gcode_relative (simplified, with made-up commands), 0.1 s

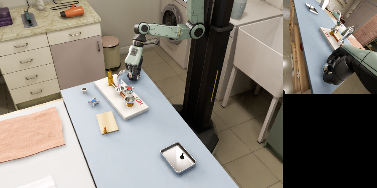R 437 54 20, 0 0 -100, 78 62 0, 44, tips 19 23 149, 31 86 150, 8 87 150, -13 52 67. Base. Camera 1003 1190 957, -36 -67 -65, -88 47 0

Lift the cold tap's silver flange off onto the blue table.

G91 G1 X0.0 Y0.0 Z0.0 A0.0 B0.0 C0.0 S47.6
M100 (thumb) -0.1 -3.0 0.2
M100 (index) 0.2 2.7 0.1
M100 (middle) 0.0 2.3 0.2
